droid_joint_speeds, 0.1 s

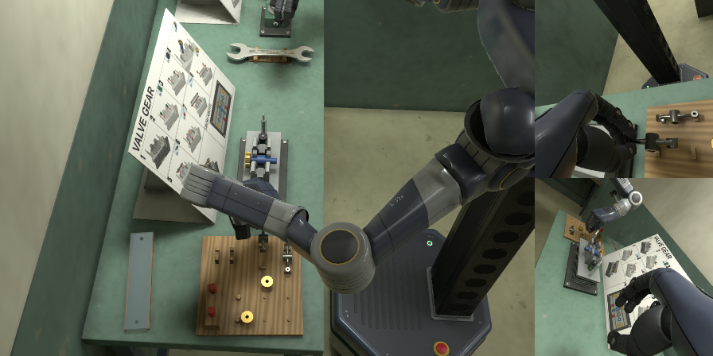R joints 77 55 -54 86 101 -98 -64, 431 -331 223, 12 27 -96, 37 88 29, 32, tips 15 24 124, 24 70 125, 6 70 125, -10 40 66, -21 39 59. L joints 31 76 -96 59 113 -97 -120, 464 168 92, 0 0 -100, 85 53 0, 0, tips 16 -37 124, 24 -53 125, 6 -52 124, -10 -41 57, -22 -41 52. Torso joints 666. Base. Camera 417 814 1217, 3 -56 -83, -100 -5 0

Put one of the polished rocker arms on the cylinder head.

[0.00, 0.00, 0.00, 0.01, 0.00, 0.00, 0.01, 0.67, 0.000, 0.000, 0.000, 0.000, 0.000, 0.000, 0.000, 0.000, 0.000, 0.000, 0.000, 0.000, 0.000, 0.000, 0.000, -0.27, 0.32, 0.22, 0.06, 0.30, -0.21, 0.41, 1.00, 0.000, 0.000, 0.000, 0.000, 0.000, 0.000, 0.000, 0.000, 0.000, 0.000, 0.000, 0.000, 0.000, 0.000, 0.000, 0.000, 0.000, 0.000, 0.00]
